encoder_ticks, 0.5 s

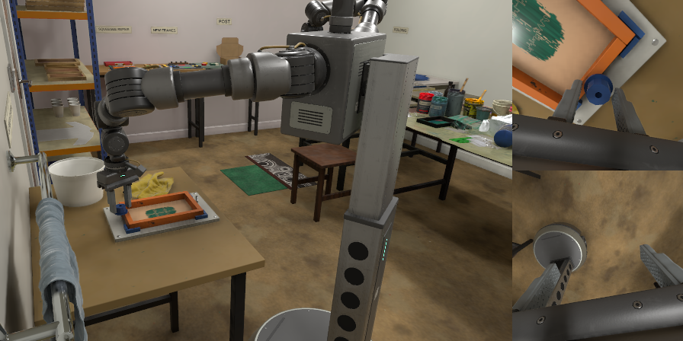R joints -5 118 10 132 -73 23 139, 326 -481 341, 0 0 -100, 0 -100 0, 110. L joints 83 44 -109 81 -65 -1 -60, 543 394 60, 0 0 -100, 13 99 0, 42. Torso joints 828. Base. Camera -336 1177 643, 44 -82 -37, -87 -49 4
1991,3388,2156,3547,1214,2307,3627,110,2988,2548,803,2967,1311,2033,1363,42,828,0,0,2048

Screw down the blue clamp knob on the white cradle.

1991,3388,2156,3547,1214,2307,3627,110,2910,2559,954,2944,1229,1976,2102,42,828,0,0,2048
